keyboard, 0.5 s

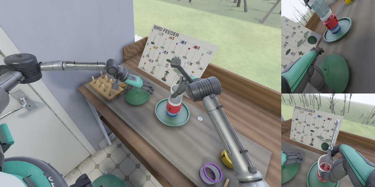R 154 415 385, -34 88 32, 69 0 73, 51, tips 16 11 125, 24 77 125, 6 77 125, -10 43 56, -22 42 51. L -29 564 499, 2 100 5, -100 2 -3, 96, tips 15 36 106, 21 -129 107, 4 -131 108, -13 -130 104, -31 -125 83. Base. Camera 1538, -1 74 67, 100 1 0

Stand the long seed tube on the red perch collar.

R> d2 f12 w1 x15 thumb -1 -1 0
